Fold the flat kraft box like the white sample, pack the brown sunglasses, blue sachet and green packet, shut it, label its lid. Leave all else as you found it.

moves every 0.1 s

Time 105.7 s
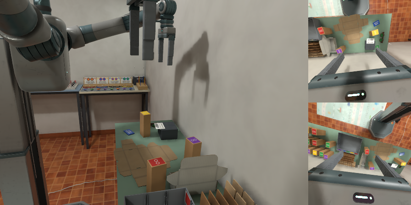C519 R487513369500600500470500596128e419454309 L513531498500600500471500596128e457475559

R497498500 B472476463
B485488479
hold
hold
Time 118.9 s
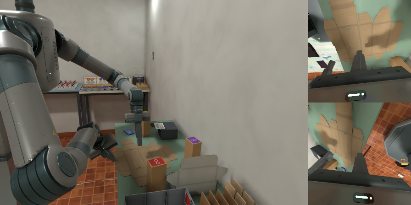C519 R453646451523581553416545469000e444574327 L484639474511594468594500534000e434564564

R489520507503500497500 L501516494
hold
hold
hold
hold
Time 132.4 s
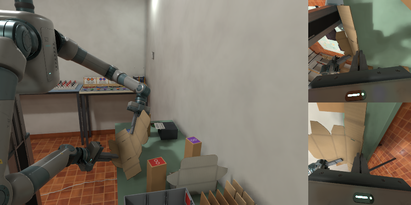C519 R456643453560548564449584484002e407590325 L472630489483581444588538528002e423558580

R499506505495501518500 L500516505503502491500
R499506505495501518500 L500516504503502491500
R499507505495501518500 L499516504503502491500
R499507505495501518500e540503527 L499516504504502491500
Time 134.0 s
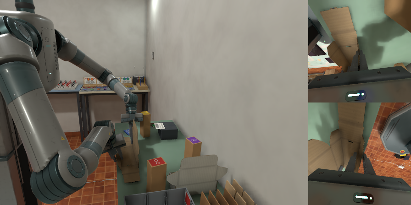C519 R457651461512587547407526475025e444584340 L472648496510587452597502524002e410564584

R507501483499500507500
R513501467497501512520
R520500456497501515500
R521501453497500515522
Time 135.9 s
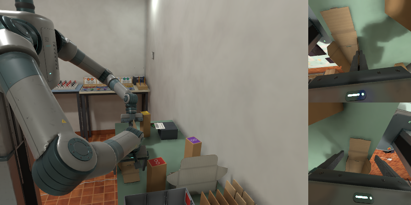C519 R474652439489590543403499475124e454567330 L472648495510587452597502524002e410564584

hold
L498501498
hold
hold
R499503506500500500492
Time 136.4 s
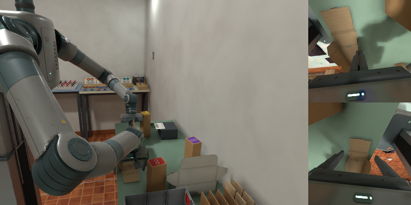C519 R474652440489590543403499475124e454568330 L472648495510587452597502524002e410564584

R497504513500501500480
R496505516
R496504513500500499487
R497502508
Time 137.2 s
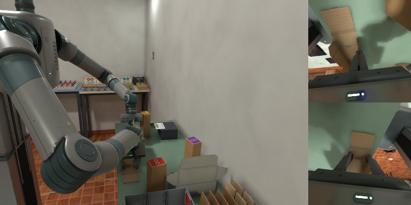C519 R473653446489590543403500476065e455571335 L472649496510587452597502524002e410564584

R497501508500500500490
R496501510501500500490
R496501510501500500490
R496501510501500500490
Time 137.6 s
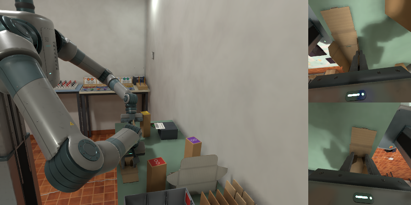C519 R472653449489590543403500476045e456572337 L472649496510587452597502524002e410564584

R497501509500500500484
R498501509
R499501510
R498501510
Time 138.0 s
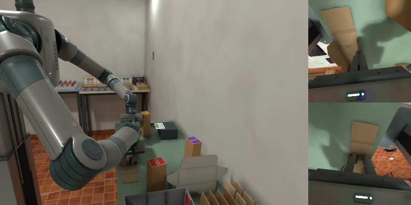C519 R471653453489590542403500476029e456573340 L472649496510587452597502524002e410564584

R498501509501500500512
R497501509
R498501508501500500511
R498501507
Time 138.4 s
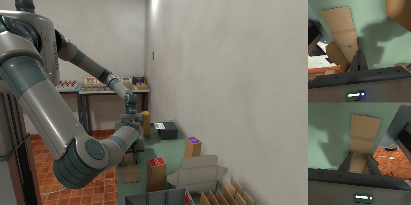C519 R471653456489590543403500476051e457575342 L472649496510587452597502524002e410564584

R498501504500500500500
R499501502
R499501500500500500490
R501501496500500500490
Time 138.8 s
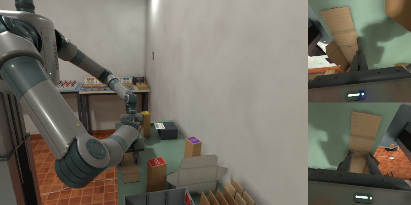C519 R470653457489590543403500476041e457575344 L472649496510587452597502524002e410564584

R502501491501500500490
R503502483500500500490
R503501475501502501490
R504493467503513504484
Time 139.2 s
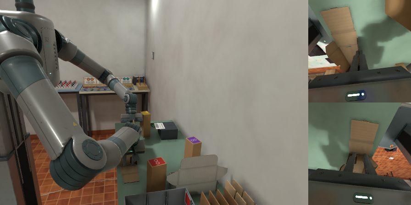C519 R471653452489590543403499477017e456574340 L472648495510587452597502524002e410564584

R505484461507526509470
R506479459508535512500
R506480460508538514500
R506485465507539515500
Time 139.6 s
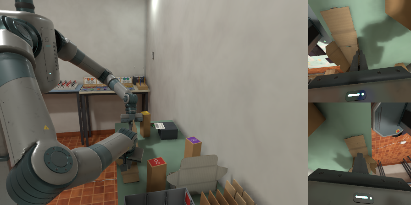C519 R473646438497584554402486516000e446569323 L472648495510587452597502524002e410564584

R506490468506540516500
R506495471505540517500
R507497472504540518500
R507499473504540518500
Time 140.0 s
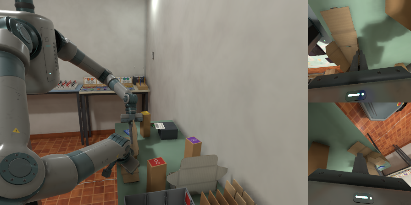C519 R475643428507581558426466558000e435566313 L472648495510587451597502524002e410564584

R507499474504539517500
R505500477503533514500
R504501482502525511500
R502501489501515507500
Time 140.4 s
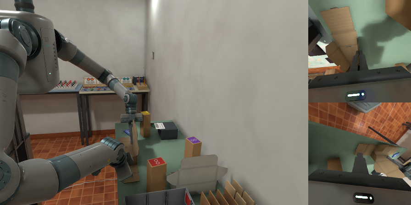C519 R477643421516581556459454578000e427565308 L472648495510587452597502524002e410564584

R501501494
hold
hold
hold
R502511493 L499500499497500499500
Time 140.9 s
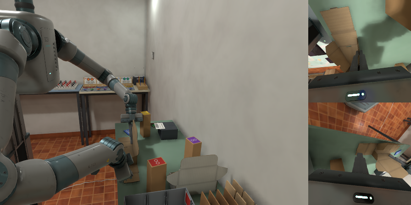C519 R478643421516581556463453580000e426565308 L472648495510587451597502524002e410564584

R504520489 L499500500495500498500
R503528490 L498499501492500497500
R500528496 L498500501493500497500
R498522503 L498500500495500498500
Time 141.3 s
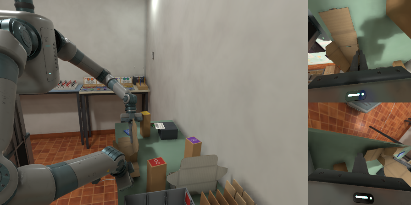C519 R478651418516581556463453580000e425567309 L472648496512582445597502524002e407564586

R497514507
R496507512e505518517
R496503514
R499497515
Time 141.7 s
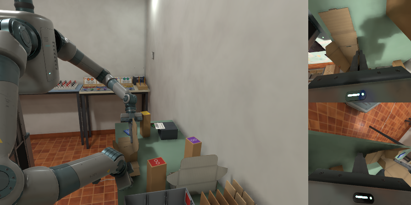C519 R477653423516581556463453580000e425571312 L472647496512582444597502524002e406564586

R502490514 L498503498500500500500
R501482513 L498504497502500500500
R498475516 L498503494503501501500
R495472518 L498503492504501501500
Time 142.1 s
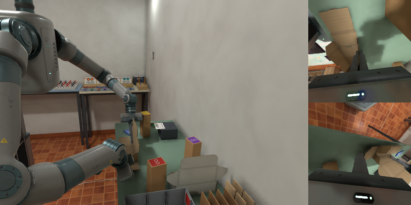C519 R478646428516582556463453580000e427572313 L472648497512584447597502524002e407564586

R494472520 L498502493505501502500
R491475521 L498502495505500501500
R489480522
R489486523
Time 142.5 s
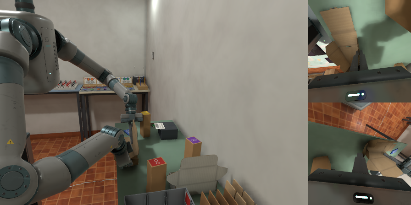C519 R475638435516582556462453580000e429574316 L472648496511587451597502524002e410564584

R489490525
R491495525
R491498525500500500500
R492502524496502499500
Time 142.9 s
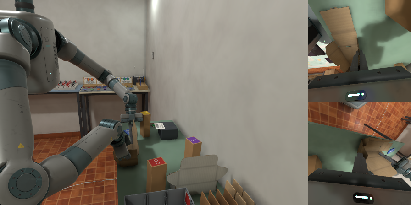C519 R472635445516582555463453580000e430580323 L472648496511587452597502524002e410564584

R492505523491503497520
R494506518485506496500
R497506511481507495529
R501505505478508496500 L499501498500500500500
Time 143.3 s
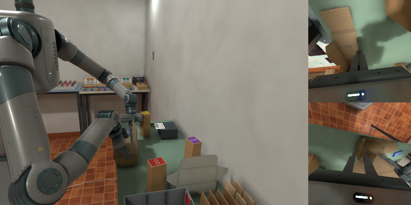C519 R471637451523589539466470589032e432589337 L472648496511587451597502524002e410564584

R503506502476508497506
R503507501477508497500
R501508501479507496510e522514570
R499510502486505497500
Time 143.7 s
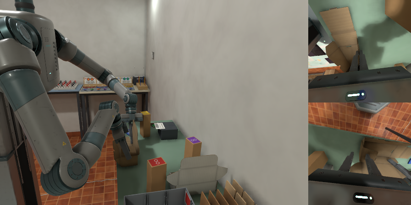C519 R471639452529595512474496597047e439595356 L472648496510587452597502524002e410564584

R497513504
R497516505
R497518505
R498518504
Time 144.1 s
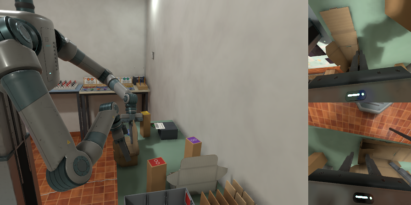C519 R471643454529595508476499597047e439597362 L472649496510587452597502524002e410564584

R498518504500500500493
R499516502
R499515499499500499489
R500513496497501499500
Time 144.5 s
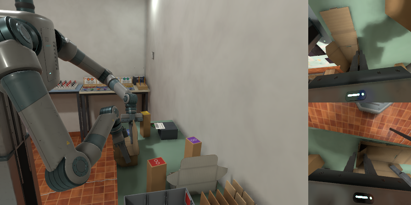C519 R470649455530595507476500597030e438598363 L472648495510587452597502524002e410564584

R500512495493502498491
R501509494492503498500
R501506493491503497500
hold
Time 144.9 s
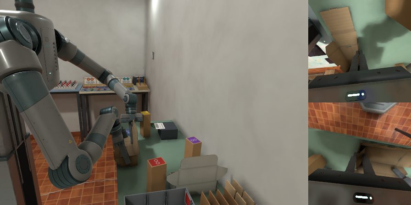C519 R471650455532595499479508597023e438599367 L472649495511587452597502524002e410564584

R501505494496501499490
R501505494498501500490
R500505495498500500491
R500504496501499501492
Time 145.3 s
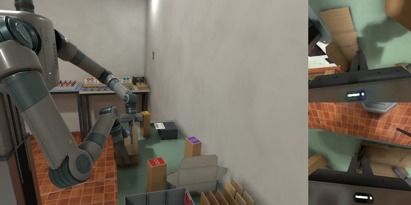C519 R471650454532595498479510597011e438599368 L472649496511587452597502524002e410564584

R500503496504498502492
R500502497507498502495
R500501497507498502495
hold
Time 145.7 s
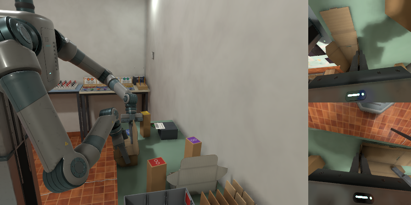C519 R471650454530595507476500597007e437598362 L472649495511587452597502524002e410564584

hold
R500501498
R500501498500500500500
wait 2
L498498498500501499523
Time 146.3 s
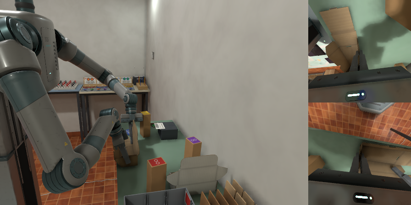C519 R471650454530595508475500597007e437598361 L472648495511587452597502524002e410564584

L498494497500501498538
L496486496
L494479495500500499527
L489477495e492485515
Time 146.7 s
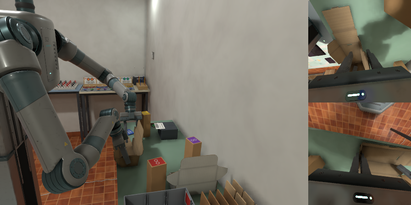C519 R471650453530595508475500597007e437598361 L471645495512587452597500524065e409563585

L485480494500500500537
L479488492
L476494491500500500533
L471500491
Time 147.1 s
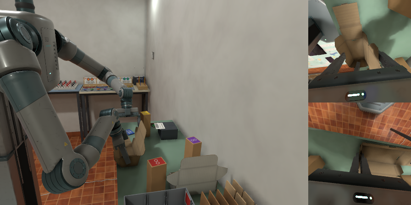C519 R471650453530595508475500597007e437598361 L465639493512587452597500524128e408561588

L470506491
L477518492
L487527494500501500492
L496525497
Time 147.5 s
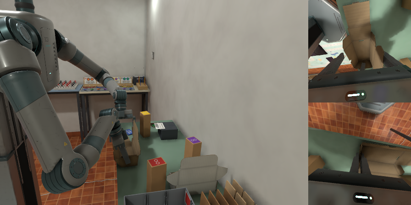C519 R471650453530595508475500597007e437598361 L458643492513587452597499524122e403564588

L500516499500501500488
L503505499
L504501500501500501487
L506499500
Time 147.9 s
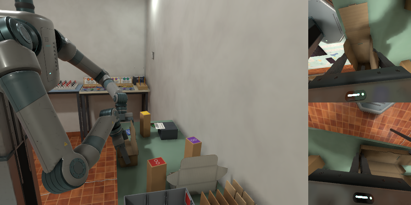C519 R471650453530595508474500597007e437598361 L459647492513587452597499524098e403565587

L505499499500500501490
L505500500500500500490
R500502499 L504500499500501500493
R499506499e505502516 L503500499
